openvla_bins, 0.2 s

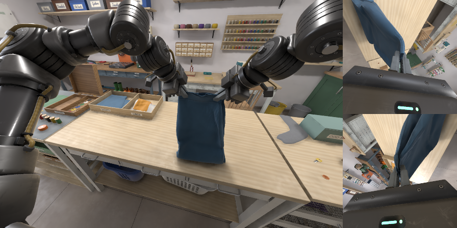R 182 -68 454, -29 28 92, -17 93 -33, 6. L 57 -84 477, 51 37 77, 18 -93 33, 5. Base. Camera 1451, 0 -82 -58

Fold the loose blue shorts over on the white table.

127 129 124 128 128 128 14 127 129 124 128 128 128 0 128 128 128
